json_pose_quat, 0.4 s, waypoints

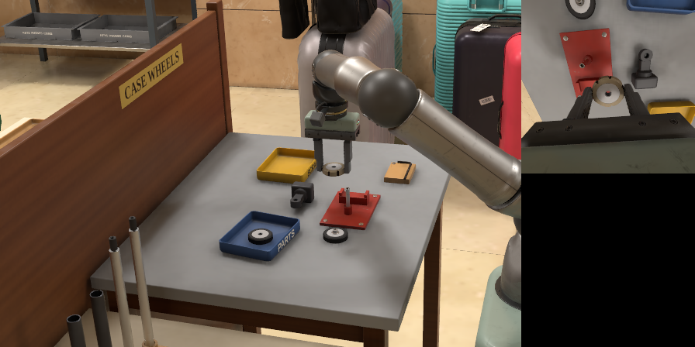R 490 -198 100, -1 0 -100, 100 0 -1, 51. Base. Camera 29 1478 885, 32 -85 -42, -94 -33 -6
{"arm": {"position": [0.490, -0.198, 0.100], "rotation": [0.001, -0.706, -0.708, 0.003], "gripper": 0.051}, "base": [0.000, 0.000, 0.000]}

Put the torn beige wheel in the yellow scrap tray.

{"arm": {"position": [0.595, -0.299, 0.081], "rotation": [-0.001, -0.706, -0.708, 0.001], "gripper": 0.041}}
